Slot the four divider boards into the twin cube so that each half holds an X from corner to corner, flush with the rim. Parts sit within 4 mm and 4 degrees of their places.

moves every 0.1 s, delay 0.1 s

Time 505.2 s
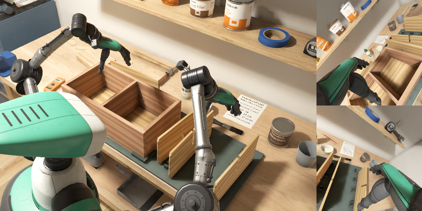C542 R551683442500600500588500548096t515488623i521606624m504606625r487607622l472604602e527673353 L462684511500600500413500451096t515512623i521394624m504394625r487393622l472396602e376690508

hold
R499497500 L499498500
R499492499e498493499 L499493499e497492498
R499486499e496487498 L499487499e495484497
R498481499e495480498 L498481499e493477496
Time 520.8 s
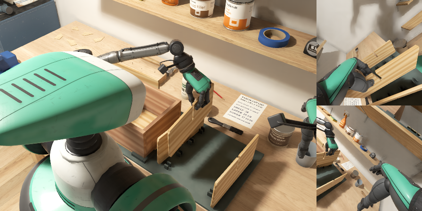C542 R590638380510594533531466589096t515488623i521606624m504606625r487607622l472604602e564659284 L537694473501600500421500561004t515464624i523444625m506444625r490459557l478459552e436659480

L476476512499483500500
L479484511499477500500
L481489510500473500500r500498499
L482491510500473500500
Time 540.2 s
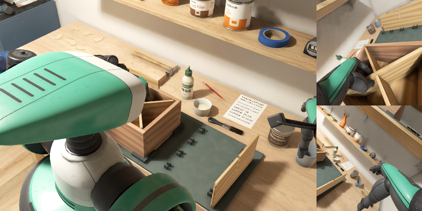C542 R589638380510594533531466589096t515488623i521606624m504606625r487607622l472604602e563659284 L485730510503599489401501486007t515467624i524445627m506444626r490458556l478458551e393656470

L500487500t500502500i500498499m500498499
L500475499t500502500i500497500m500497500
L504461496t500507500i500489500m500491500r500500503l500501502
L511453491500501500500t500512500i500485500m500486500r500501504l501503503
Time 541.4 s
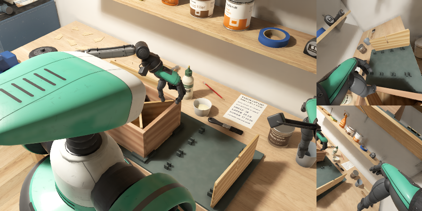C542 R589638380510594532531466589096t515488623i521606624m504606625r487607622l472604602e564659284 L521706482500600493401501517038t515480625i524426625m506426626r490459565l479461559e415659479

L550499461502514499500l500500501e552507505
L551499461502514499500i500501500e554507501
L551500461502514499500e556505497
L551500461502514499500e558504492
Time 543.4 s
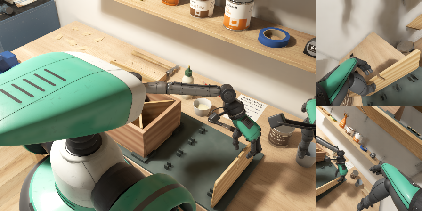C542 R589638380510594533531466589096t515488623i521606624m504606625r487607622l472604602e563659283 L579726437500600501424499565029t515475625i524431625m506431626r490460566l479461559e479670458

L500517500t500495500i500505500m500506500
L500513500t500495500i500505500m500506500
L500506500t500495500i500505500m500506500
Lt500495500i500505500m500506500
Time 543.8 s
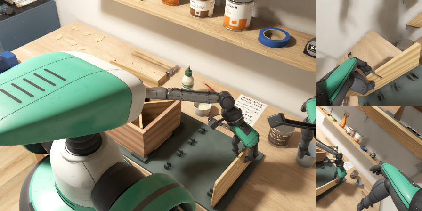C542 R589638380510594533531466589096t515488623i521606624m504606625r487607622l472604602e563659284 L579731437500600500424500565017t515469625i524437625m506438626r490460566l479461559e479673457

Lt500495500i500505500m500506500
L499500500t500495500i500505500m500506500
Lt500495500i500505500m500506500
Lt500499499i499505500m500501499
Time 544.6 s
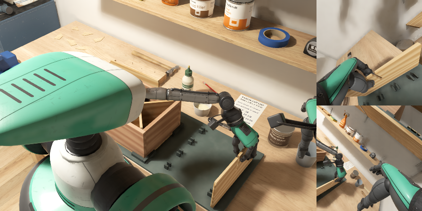C542 R589638380510594533531466589096t515488623i521606624m504606625r487607622l472604602e563659283 L579731437500600501424500565005t515465625i523444626m506445626r490460566l479461559e479673457

Lt502481494i499507497m499509496
Lr500500497
Lm499510495r500500497l501499497
L500498500
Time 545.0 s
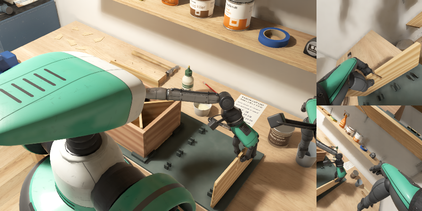C542 R589638380510594533531466589096t515488623i521606624m504606625r487607622l472604602e563659283 L579731437500600501424500565004t515463625i524444625m506444626r490460562l479461556e479673457

L500492500i498508497r500500497
L500483500r500500497l500500498
L500472500
L500463500t501483494r500499497l500500498e499483507
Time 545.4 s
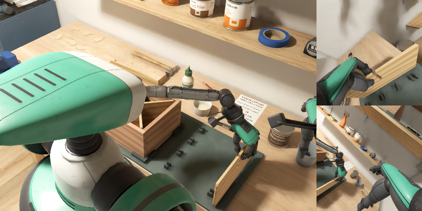C542 R590638380510594533531466589096t515488623i521606624m504606625r487607622l472604602e563659284 L579725437500600501424500565004t515464625i524444625m507445625r490460559l479460553e479671458

L499452500e498476509
L497445501e498475509
L492442504r499499499l500499499e493475511
L486443510e487474514
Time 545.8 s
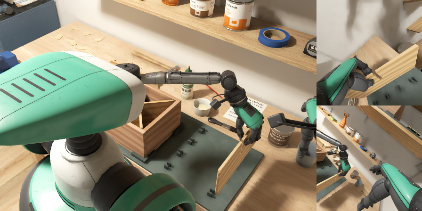C542 R590638380510594533531466589096t515488623i521606624m504606625r487607622l472604602e563659283 L577703438500600501424500565004t515464625i524444625m507445625r490459557l479460552e477661463

L476448517499497500500
L467456523499492500500i499507497r500499499l500499499
L458468529499484500500
L453478532499478500500
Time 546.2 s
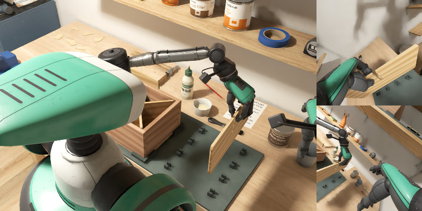C542 R590638380510594533531466589096t515488623i521606624m504606625r487607622l472604602e563659283 L565685447501600500416501555004t515464625i524444625m507445626r490458556l478459551e463653473

L451488534500475500500
L450495534500474500500e440495517
L450499535499474500500e438494512
L450500535499474501500
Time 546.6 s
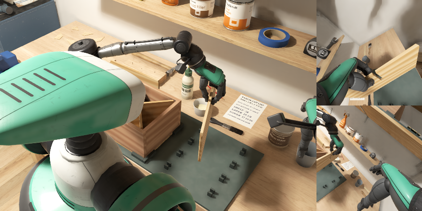C542 R589638380510594533531466589096t515488623i521606624m504606625r487607622l472604602e563659284 L544681462503600501402502520004t515464625i524444625m507445625r490458556l478459551e437651481

L450502535499475501500
L450499535499475500500
L449500535499474500500
L449499535500474500500
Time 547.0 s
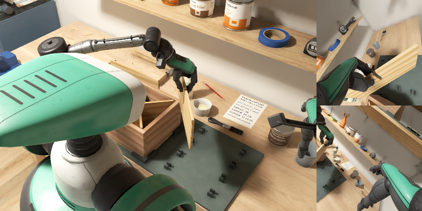C542 R589638380510594533531466589096t515488623i521606624m504606625r487607622l472604602e564659284 L522682477503600501402503483004t515464625i524444625m507445625r490458556l478459551e414651479

L450499535500475500500e454493485
L451500534499475501500i498507498m498511495r500499500
L451499534499474500500
L450501535500474500500
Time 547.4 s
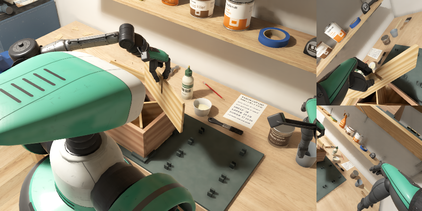C542 R589638380510594533531466589096t515488623i521606624m504606625r487607622l472604602e563659283 L501682492503600501415503447004t515464625i524444626m506445626r490457556l478459551e395649472

L450500535500475500500
L450499535500475500500
L450499535499474501500
L451499534499474500500
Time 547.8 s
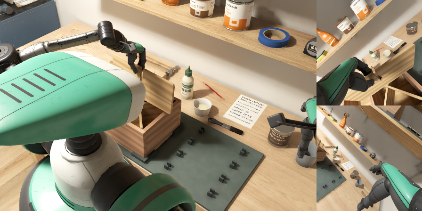C542 R589638380510594533531466589096t515488623i521606624m504606625r487607622l472604602e563659283 L480682507503600502441503420004t516464625i524444626m506446626r490457556l478459551e382648463

L451500534500475500500
L451500535500475500500
L451499535500474500500t500484494
L451499534500475500500
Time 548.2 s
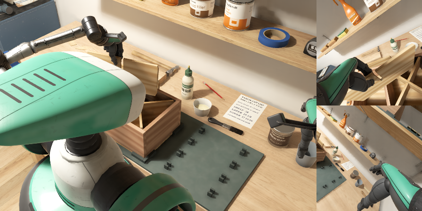C542 R589638380510594533531466589096t515488623i521606624m504606625r487607622l472604602e563659283 L459682522504600503475503403004t515464625i524444626m506446626r490457556l478459551e375647456

L453500532500476500500e495502495
L458501530500478500500
L466502524500483500500
L474505517500489501500
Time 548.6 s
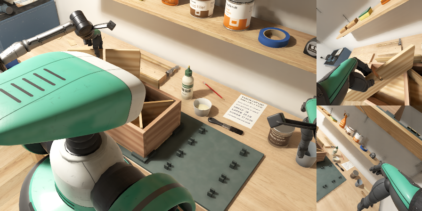C542 R589638380510594533531466589096t515488623i521606624m504606625r487607622l472604602e563658283 L441683535503600503506503400004t515464625i524444626m506446625r490457556l478459551e374647455

L484508511500494501500
L492510506
L497507502
hold
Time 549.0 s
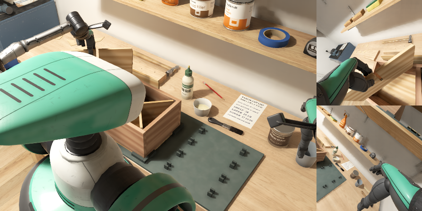C542 R589638380510594533531466589096t515488623i521606624m504606625r487607622l472604602e563658283 L436687538502600503511503401004t515464625i524444626m506446625r490457556l478459551e373647454

hold
hold
L500503503501505499500t499483495
L501507506501509499500
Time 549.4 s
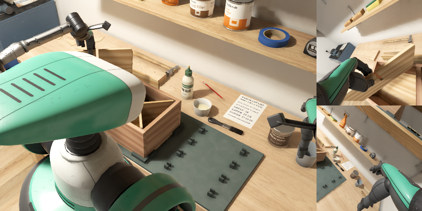C542 R589638380510594533531466589096t515488623i521606624m504606625r487607622l472604602e563658283 L436687538503600504508503400004t515464625i524444626m506446625r490457556l478459551e373647454

L501510505500507500500
L501510502
L502507500500500499500
L503504500500500498500
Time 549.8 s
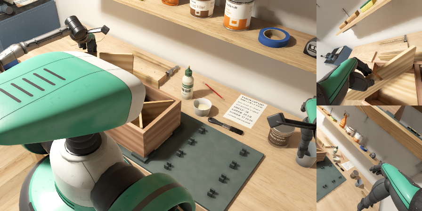C542 R589638380510594532531466589096t515488623i521606624m504606625r487607622l472604602e563658283 L436691540503600503502503400004t515464625i524444626m506446625r490457556l478459551e373647454

L502503499500500498500
L501503499501500497500
L498503499501500496500
L494504499501500495500
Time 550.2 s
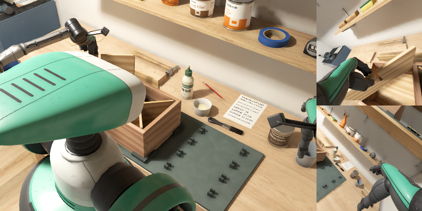C542 R589638380510594533531466589096t515488623i521606624m504606625r487607622l472604602e563658283 L437693540507600504502504400004t515464625i524444626m506446626r490457556l478459551e372647453

L493504499500500496500
L494503499500500497500
hold
hold
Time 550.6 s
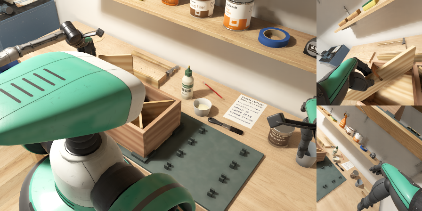C542 R589638380510594533531466589096t515488623i521606624m504606625r487607622l472604602e563658283 L435695539512599504502504400004t515464625i524444626m506446625r490457556l478459551e370647450

hold
L499500500499499499500
L499503501498498498500
L499513500
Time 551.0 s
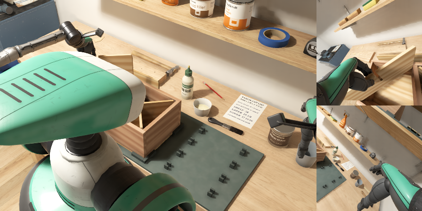C542 R589638380510594533531466589096t515488623i521606624m504606625r487607622l472604602e563658283 L435696540513599503504502400004t515464625i524444626m506446625r490457556l478459551e370647450

L500524500
L500534500
L500538500
L500540500e503505505
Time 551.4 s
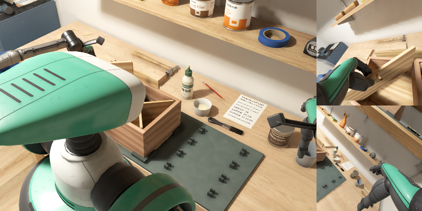C542 R589638380510594533531466589096t515488623i521606624m504606625r487607622l472604602e563658283 L435709539513599502504502400004t515464625i524444626m506446626r490457556l478459551e371647452

L500539500
L500537500
L499534499
L499525499
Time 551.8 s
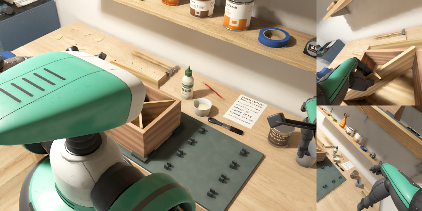C542 R589638380510594533531466589096t515488623i521606624m504606625r487607622l472604602e563658283 L435725540513599502504501400004t515464625i524444626m506446625r490457556l478459551e374648455

L500515499
L500507500
hold
hold
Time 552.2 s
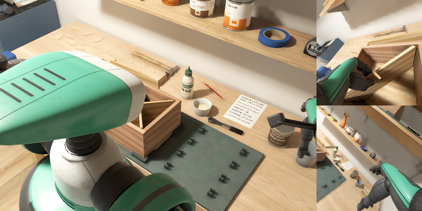C542 R589638380510594533531466589096t515488623i521606624m504606625r487607622l472604602e563658283 L435730539513599502504502400004t515464625i524444626m506446625r490457556l478459551e375649456

hold
Lt499487496i499504499m500508496
L500499500t500496499i500501500m500503499
Lt500501500i500499500m500499500
L500497500t500501500i500499500
L500488500t500502500i500498500m500498500
L501478500t500502500i500497500m500498500
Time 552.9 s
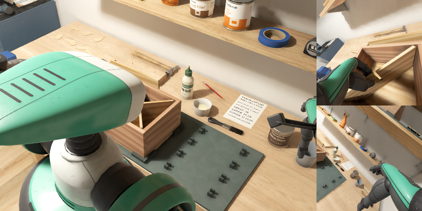C542 R589638380510594532531466589096t515488623i521606624m504606625r487607622l472604602e563658283 L435729539513599502504502400008t515467626i524443626m506444626r490457556l478459551e374649455

L504467503t500505499i500495499m500494499r500501501l500501501
L509461507500501500500t500508499i500490499m500489499r500500503l500501503
L522465518500508501500i500491500m500489500r500502506l500502506
L535475529501516503500r500501503l501501505
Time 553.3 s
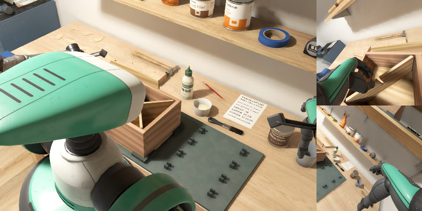C542 R589638380510594533531466589096t515488623i521606624m504606625r487607622l472604602e563658283 L437715542513599502502502400021t515472625i524436625m506436625r490457558l478460552e375648456

L543487535501522505500r500503504
L544495536501526506500r500501505l501500502
L544500536502528506500l500500502
L543504535502528505500r500500502
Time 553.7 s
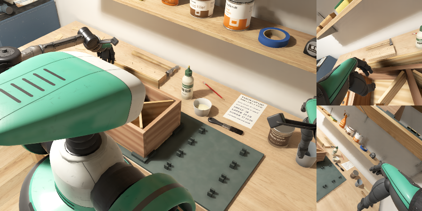C542 R589638381510594532531466589096t515488623i521606624m504606625r487607622l472604602e563658283 L455710556506600499469501405028t515475625i524432626m506432626r490460564l479461557e392652470

L537511530502523504500r500500501l500500502e552507526
L530517525502516503500e548508518
L519518517
L508519508501502501500
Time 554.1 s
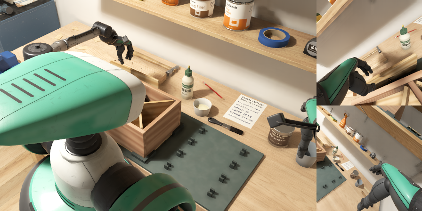C542 R589638380510594532531466589096t515488623i521606624m504606625r487607622l472604602e563658283 L470715568501600499442500419028t514475625i524432626m506431626r490460566l479461559e411656478

L501511503
L499504501
hold
hold
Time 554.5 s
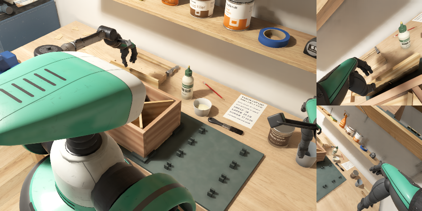C542 R589638380510594533531466589096t515488623i521606624m504606625r487607622l472604602e563658283 L471719569500600500441500419028t514475625i524432626m506431626r490460566l479461559e413657479

L500510500
L500520500
L500524500
L499522500
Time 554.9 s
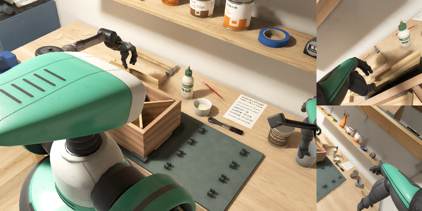C542 R589638380510594533531466589096t515488623i521606624m504606625r487607622l472604602e563658283 L471724569500600500441500419028t514475625i524432626m506431626r490460566l479461559e415660479

L499517500
L500512500
L500506500
hold
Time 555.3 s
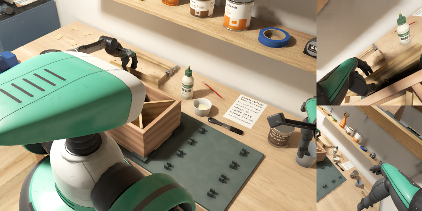C542 R589638380510594533531466589096t515488623i521606624m504606625r487607622l472604602e563658283 L471731569500600500442500419028t514475625i524432626m506431626r490460566l479461559e416662479

hold
hold
Lt501494500i500506500m500506500
L500500500
Li500506500m500506500
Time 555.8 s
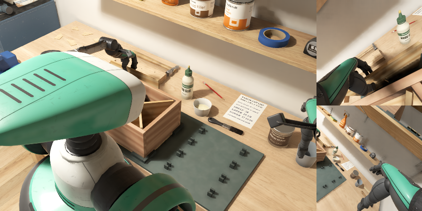C542 R589638380510594533531466589096t515488623i521606624m504606625r487607622l472604602e563658283 L471731569500600500442500419020t515471625i524436626m506436626r490460566l479461559e416662479

Lt500495500i500506500m500506500
Lt500495500i500506500m500506500
Li500506500m500506500
Lt500495500i500507500m500506500
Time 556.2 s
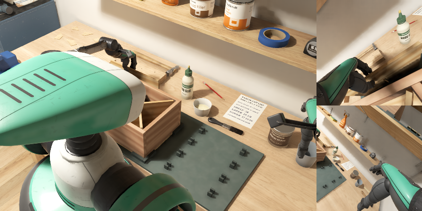C542 R589638380510594533531466589096t515488623i521606624m504606625r487607622l472604602e563658283 L471732569500600500442500419008t515466625i524443626m506442626r490460566l479461559e416662479

Lt500495500i500506500m500506500
Lt500498499i500502499m500502499
Lt500491497i499504498m500503498r500500499l500500499
Lt501485494i498506497m500505496r500500497l500500497
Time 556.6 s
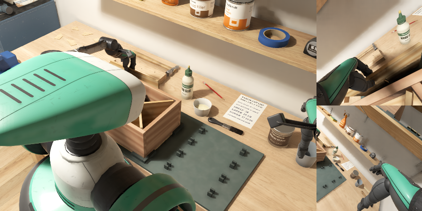C542 R589638380510594533531466589096t515488623i521606624m504606625r487607622l472604602e563658283 L471731569500600500442500419006t515466625i524445626m506445626r490460566l479461559e416662479

Lt502482494i498508497m500507496l501500497
L500495500t502484494r500500497
L500488500t502484494i498509496m499508496r500500497l501499498
L500478500l501500498
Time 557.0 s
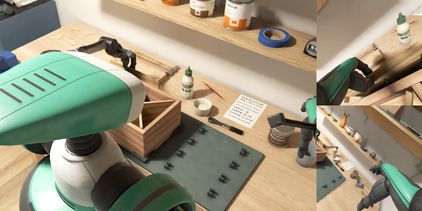C542 R589638380510594532531466589096t515488623i521606624m504606625r487607622l472604602e563658283 L471730569500600500441500419004t516464624i524445626m507445625r490460562l479460556e416661479

L500469499r500500497l500500498
L500459499i498509497r500500497l500500498
L500450499
L500444499r500499497l500499498e494481500
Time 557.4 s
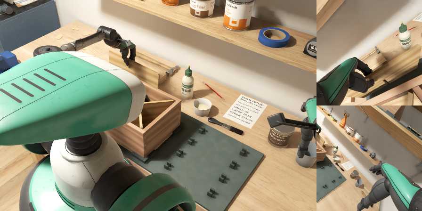C542 R589638380510594532531466589096t515488623i521606624m504606625r487607622l472604602e563658283 L471713569500600500442500419004t516464624i524445626m506445625r491460559l479460553e412656478

L500441500e497479500
L497441497
L491445492499501500500r499499499l500499499
L483456486500507499500
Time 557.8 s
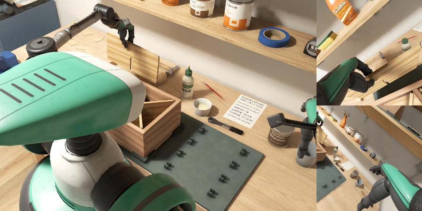C542 R590638380510594532531466589096t515488623i521606624m504606625r487607622l472604602e563658283 L469689568500600500441500419004t516464624i524445626m506445625r490459557l479459552e409648478

L477473481500517499500
L472488479499525499500m500507497r500498499
L471496478499527498500
L471499477499527498500
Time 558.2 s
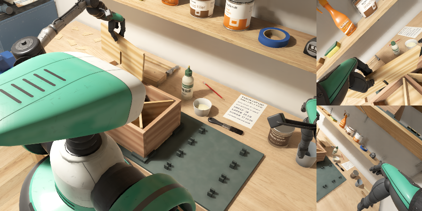C542 R589638380510594533531466589096t515488623i521606624m504606625r487607622l472604602e563658283 L458682559502600500420501440004t516464624i524445626m507445625r490457556l478458551e398648474

L471500477499527498500
L472501478499526498500
L474501479499525498500
L477503482499521499500
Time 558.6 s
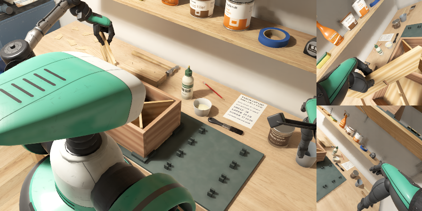C542 R589638380510594533531466589096t515488623i521606624m504606625r487607622l472604602e563658283 L447682550504600498403503474004t516464624i524445626m507445625r490457556l478458551e392649471

L481505486499515499500
L487507489499509500500
L491510492
L495509495
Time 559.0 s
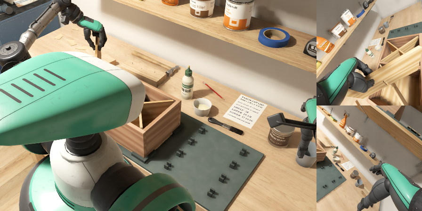C542 R589638380510594532531466589096t515488623i521606624m504606625r487607622l472604602e563658283 L440685545504600497401503489004t516464624i524445626m507445625r490457556l478458551e389649469

hold
hold
hold
L502505501
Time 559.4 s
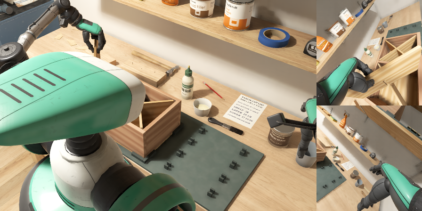C542 R589638380510594533531466589096t515488623i521606624m504606625r487607622l472604602e563658283 L440687545504600497401503489004t516464624i524445626m507445625r490457556l478458551e389649468

L502510502500499499500
L501511501
L499510499500500499500
L499508497499500498500
